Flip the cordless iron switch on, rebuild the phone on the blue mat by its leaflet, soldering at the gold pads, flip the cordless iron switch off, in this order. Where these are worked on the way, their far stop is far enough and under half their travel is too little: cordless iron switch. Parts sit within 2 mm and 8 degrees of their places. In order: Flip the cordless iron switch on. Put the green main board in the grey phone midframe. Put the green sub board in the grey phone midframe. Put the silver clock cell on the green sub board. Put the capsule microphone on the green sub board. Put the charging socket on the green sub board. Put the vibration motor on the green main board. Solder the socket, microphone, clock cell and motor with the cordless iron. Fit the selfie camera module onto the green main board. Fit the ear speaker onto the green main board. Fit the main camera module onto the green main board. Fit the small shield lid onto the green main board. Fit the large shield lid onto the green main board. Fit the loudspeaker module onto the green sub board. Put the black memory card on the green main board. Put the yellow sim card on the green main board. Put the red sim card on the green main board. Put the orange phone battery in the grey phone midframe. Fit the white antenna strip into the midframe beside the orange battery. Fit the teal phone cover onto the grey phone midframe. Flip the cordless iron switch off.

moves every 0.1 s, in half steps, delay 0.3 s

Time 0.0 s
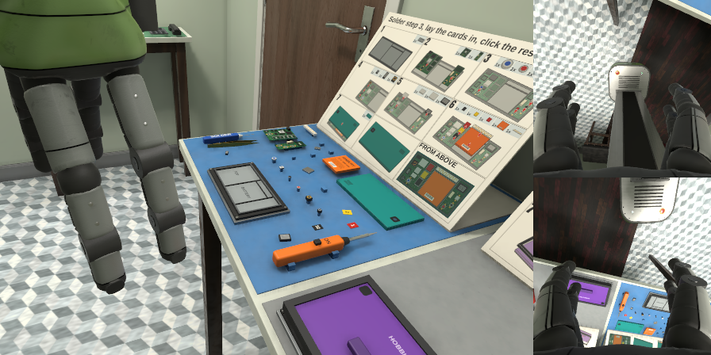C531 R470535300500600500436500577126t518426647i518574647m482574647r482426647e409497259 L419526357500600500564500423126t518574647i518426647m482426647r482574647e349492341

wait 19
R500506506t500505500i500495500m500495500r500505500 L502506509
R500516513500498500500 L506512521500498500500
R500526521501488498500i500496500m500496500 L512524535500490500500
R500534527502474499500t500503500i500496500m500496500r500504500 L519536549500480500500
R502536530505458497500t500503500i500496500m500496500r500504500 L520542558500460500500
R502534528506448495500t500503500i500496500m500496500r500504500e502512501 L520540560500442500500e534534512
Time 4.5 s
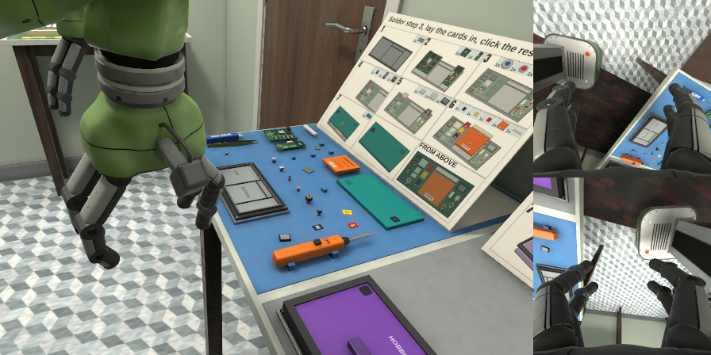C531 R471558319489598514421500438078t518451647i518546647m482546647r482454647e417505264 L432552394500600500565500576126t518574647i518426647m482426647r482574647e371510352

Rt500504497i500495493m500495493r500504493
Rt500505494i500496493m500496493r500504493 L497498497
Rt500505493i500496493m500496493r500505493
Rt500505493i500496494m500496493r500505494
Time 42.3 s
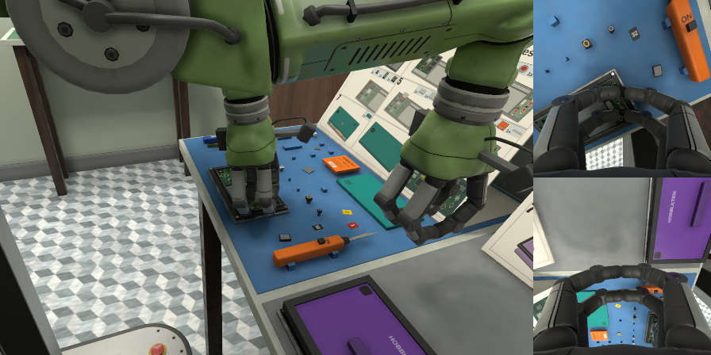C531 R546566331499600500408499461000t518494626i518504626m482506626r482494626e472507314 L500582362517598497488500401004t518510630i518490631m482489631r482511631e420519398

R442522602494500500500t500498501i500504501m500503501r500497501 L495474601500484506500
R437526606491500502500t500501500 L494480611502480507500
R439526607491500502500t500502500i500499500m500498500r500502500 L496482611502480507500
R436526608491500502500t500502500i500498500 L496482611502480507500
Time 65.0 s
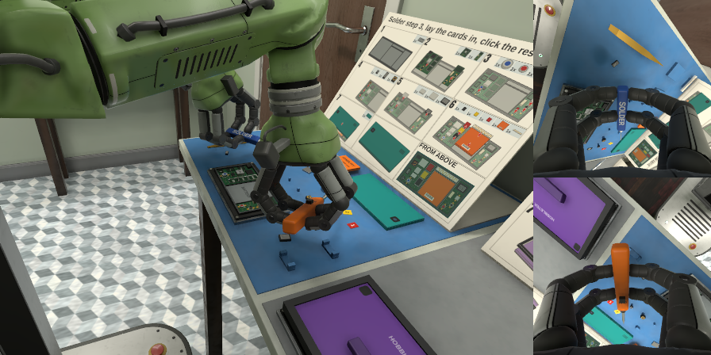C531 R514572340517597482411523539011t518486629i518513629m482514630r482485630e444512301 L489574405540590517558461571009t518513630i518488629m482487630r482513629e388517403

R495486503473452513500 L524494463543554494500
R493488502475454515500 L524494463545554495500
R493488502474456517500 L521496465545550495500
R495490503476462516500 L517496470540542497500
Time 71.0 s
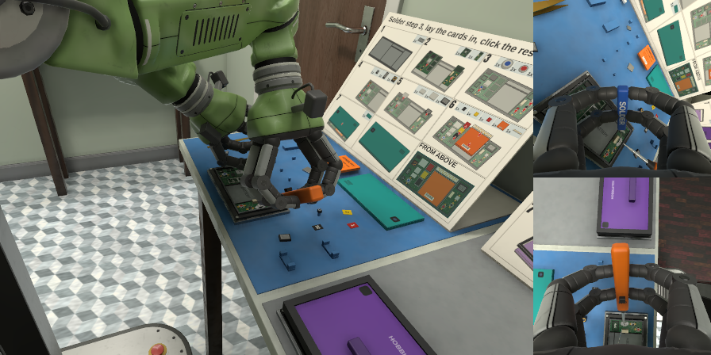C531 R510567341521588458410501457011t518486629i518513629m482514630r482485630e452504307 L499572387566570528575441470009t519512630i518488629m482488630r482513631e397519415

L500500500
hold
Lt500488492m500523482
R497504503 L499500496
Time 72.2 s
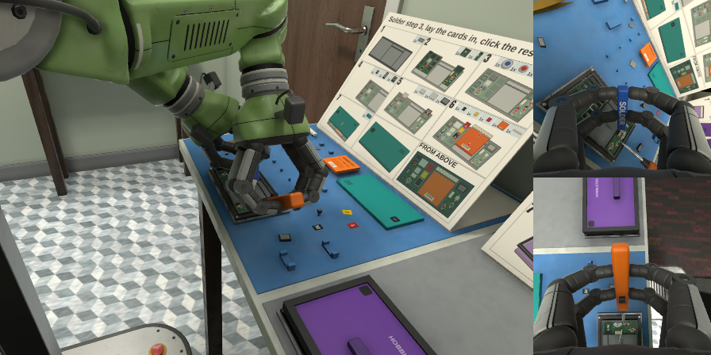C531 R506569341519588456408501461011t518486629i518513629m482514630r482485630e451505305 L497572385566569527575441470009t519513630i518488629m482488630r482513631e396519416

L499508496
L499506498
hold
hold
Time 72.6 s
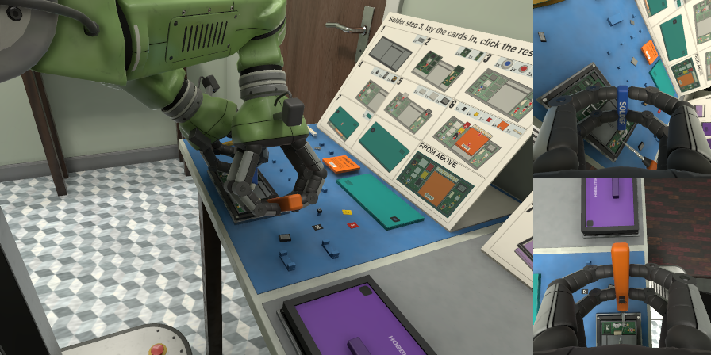C531 R506569340519588456408501462011t518486629i518513629m482514630r482485630e451505305 L496574384566570528575441470009t519513630i518488629m482488630r482513631e397519417

hold
hold
hold
hold
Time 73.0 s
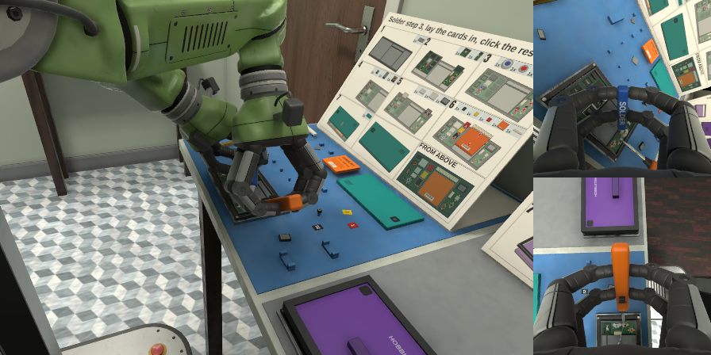C531 R506569341519588456408501462011t518486629i518513629m482514630r482485630e451505305 L496574383566570527575441470009t519513630i518488629m482488630r482513631e397519417

hold
hold
hold
R500496500 L499496502
R501490498 L500490506
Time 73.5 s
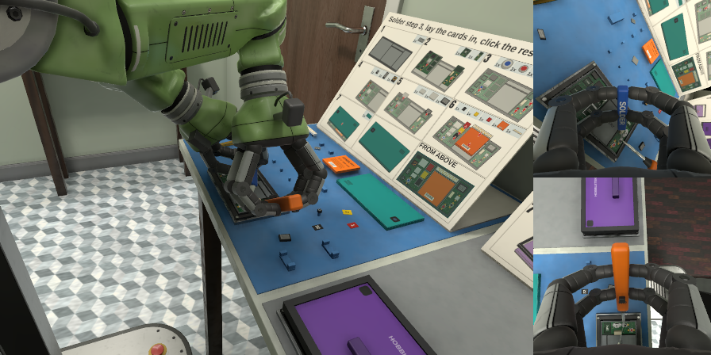C531 R506569340519588456408501462011t518486629i518513629m482514630r482485630e451505305 L496574383566570527575441470009t519513630i518488629m482488630r482513631e397519417

R497488497 L496486507
R487492494 L485488500
R483500495 L483494495
R489506497 L489500495
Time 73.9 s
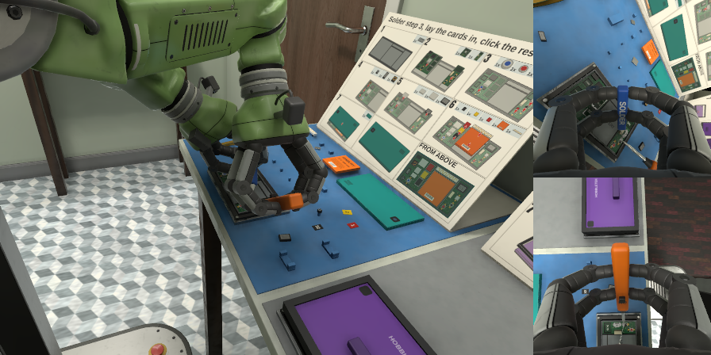C531 R506569340519588456408501461011t518486629i518513629m482514630r482485630e451505305 L496574384566570527575441470009t519513630i518488629m482488630r482513631e397519417

R498508501
R503506503 L501504498
R505502504 L503504497
R502502501 L504506495
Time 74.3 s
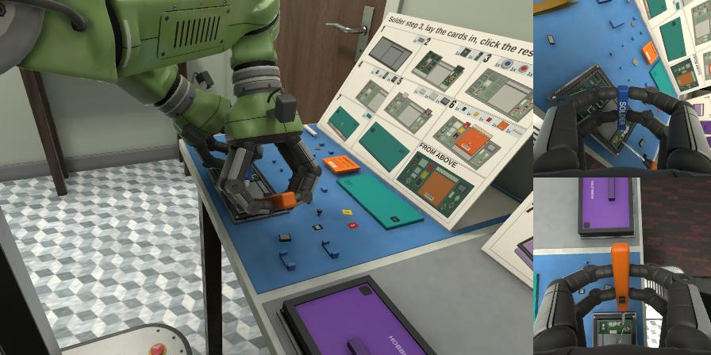C531 R504568340519588456408501462011t518486629i518513629m482514630r482485630e450504303 L494572384566569527575441470009t519513630i518488629m482488630r482513631e396518418

L502506494
L499506496
L499506498
hold
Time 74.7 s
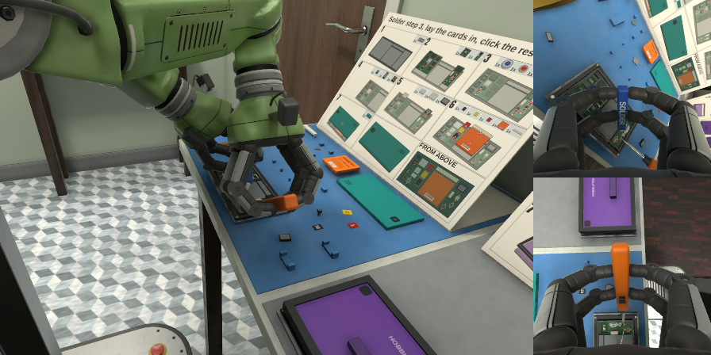C531 R504569340519588456408501462011t518486629i518513629m482514630r482485630e450505304 L494573383566570527575441470009t519513630i518488629m482488630r482513631e397519418

R500500500
hold
hold
hold
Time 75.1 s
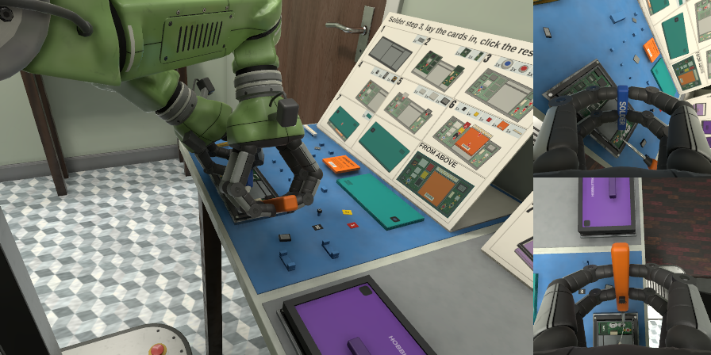C531 R504569340519588456408501462011t518486629i518513629m482514630r482485630e450505304 L494574383567569527575441470009t519513630i518488629m482488630r482513631e397519418

hold
hold
Rt500512492
hold
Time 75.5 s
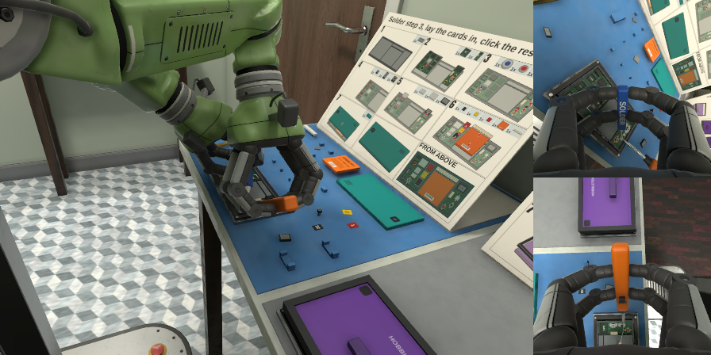C531 R504569340519588456408501462011t518486629i518513629m482514630r482485630e450505304 L494574383566570527575440470009t519513630i518488629m482488630r482513631e397519418

R499496498 L499496502
R499490498 L498488506
R496484499 L496484513
R493480502 L491484524
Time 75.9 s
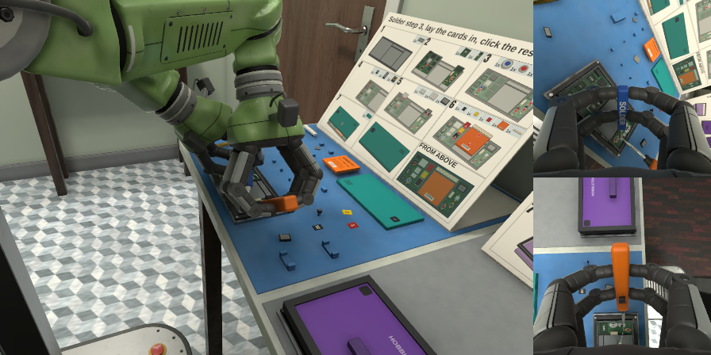C531 R504569340519588456408501461011t518486629i518513629m482514630r482485630e450505304 L494574383566570527575441470009t519513630i518488629m482488630r482513631e397519418

R495484503 L491488524
Lt499488493i501522484m501523482r501478486
hold
R500500500
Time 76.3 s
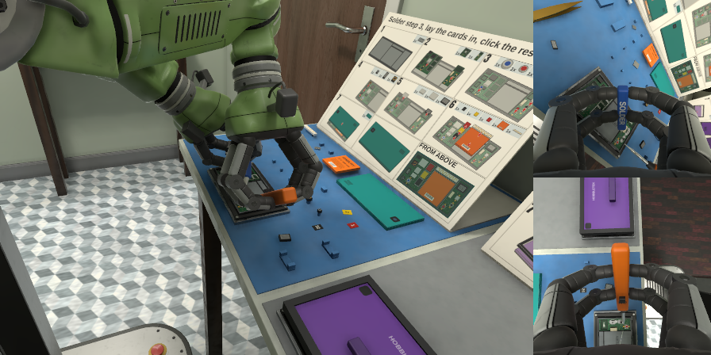C531 R503566340519588456408501461011t518486629i518513629m482514630r482485630e450504303 L493571387566570527575441470009t519513630i518488629m482488630r482513631e395518419

hold
hold
R494502500
R487506502
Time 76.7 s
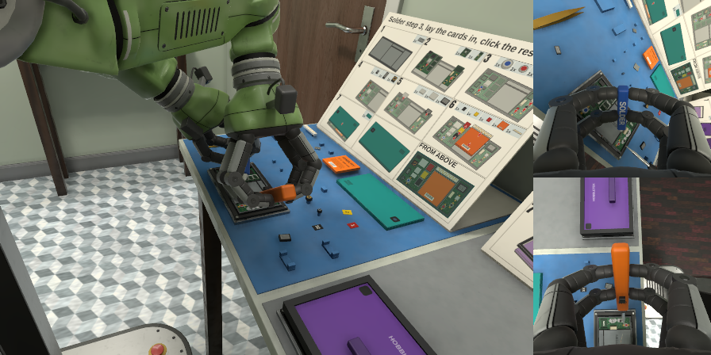C531 R503566340519588456408501462011t518486629i518513629m482514630r482485630e450503303 L493571387566570527575441470009t518513630i518488629m482488630r482513631e393517420

R489510501
R496510501
R500510500
R500510500
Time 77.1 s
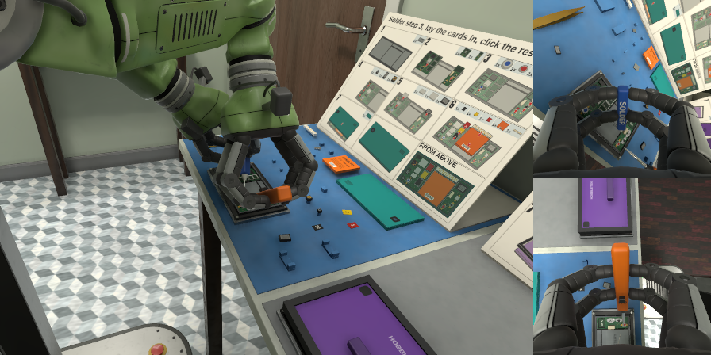C531 R502567340519588456408501461011t518486629i518513629m482514630r482485630e450503303 L493571387566570527575441470009t517513630i518488629m482488630r482513631e393517420

hold
hold
hold
R498500501
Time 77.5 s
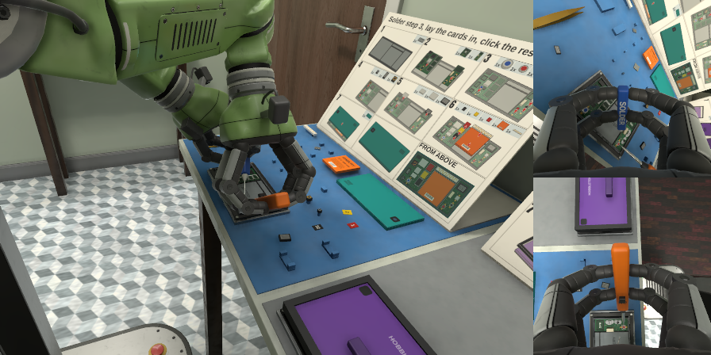C531 R502569340519588456408501462011t518486629i518513629m482514630r482485630e450505303 L493571387566570527575441470009t517513630i518488629m482488630r482513631e393517420

hold
R497500503
R499498502
hold
hold
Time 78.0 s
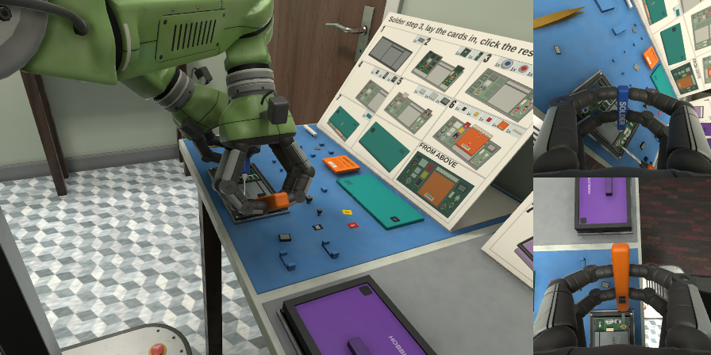C531 R502569341519588456408501462011t518486629i518513629m482514630r482485630e450505303 L493571387566570527575441470009t517513630i518488629m482488630r482513631e393517420

R499498498
R499494498
R501488498
R507484498
R512484495
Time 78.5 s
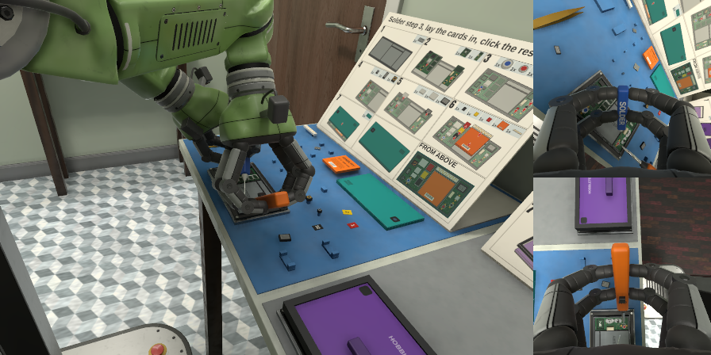C531 R502569341519588456408501462011t518486629i518513629m482514630r482485630e450505303 L493571387566570527575441470009t517513630i518488629m482488630r482513631e393517420

R509490497
hold
hold
hold
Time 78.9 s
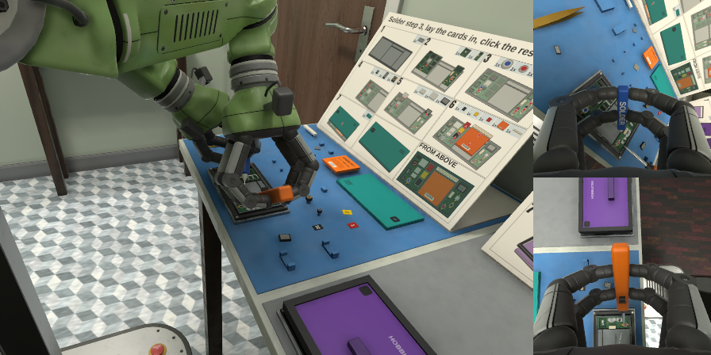C531 R503567341519588456408501462011t518486629i518513629m482514630r482485630e450504303 L493571387566570527575441470009t517513630i518488629m482488630r482513631e393517420

R485506502 L490502493
R474512503 L479506485
R479514502 L483506489
R491512503 L495504494
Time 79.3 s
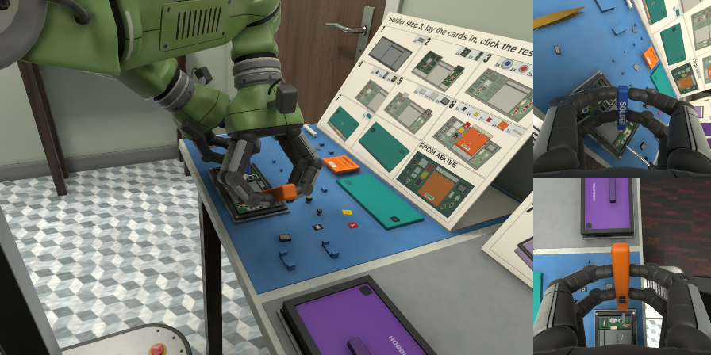C531 R503566340519588456408501462011t518486629i518513629m482514630r482485630e450503304 L493571387566570527575441470009t517513630i518488629m482488630r482513631e393517420

R501508502 L501504498
R506504502 L503504497
R504502501 L503504497
R500502500 L502506494
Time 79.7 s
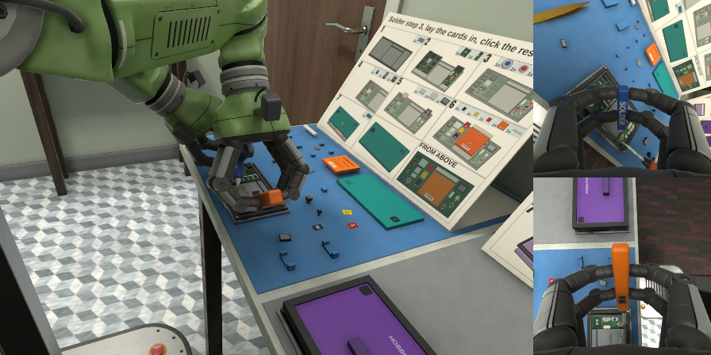C531 R500568341519588456408501461011t518486629i518513629m482514630r482485630e450504302 L490572385567569527574441470009t517513630i518488629m482488630r482513631e394517421

L499506496
L499506496
hold
hold
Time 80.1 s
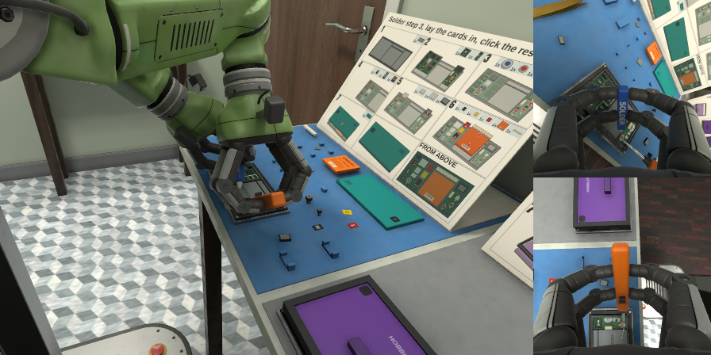C531 R501569341519588456408501461011t518486629i518513629m482514630r482485630e450505303 L491573384566570528575441470009t517513630i518488629m482488630r482513631e395518421

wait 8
R499492498 L499494504
R501486498 L500486508
R510488503 L509486511
R517496507 L517494513
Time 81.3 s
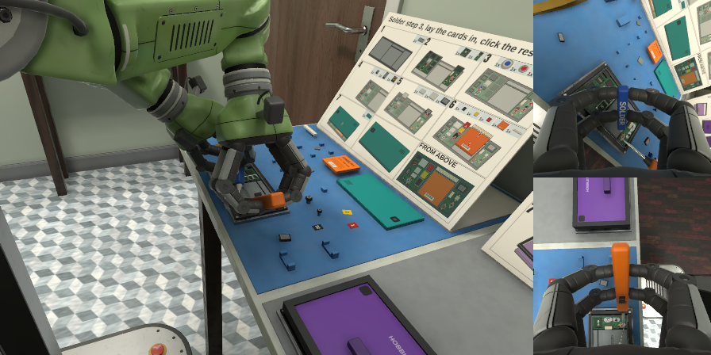C531 R501569341519588456408501462011t518486629i518513629m482514630r482485630e450505303 L491574384566570527575441470009t517513630i518488629m482488630r482513631e395518421

R513504506 L514498508
R503508503 L506500502
R496506501 L499502496
R494502498 L497504495
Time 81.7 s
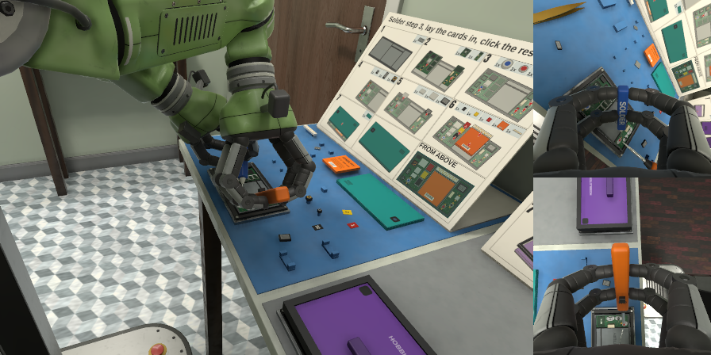C531 R502568342519588456408501462011t518486629i518513629m482514630r482485630e450504304 L493572386566570527575441470009t517513630i518488629m482488630r482513631e394518420

R494502498 L496504493
R496504499 L497506491
L498506493
L499506498
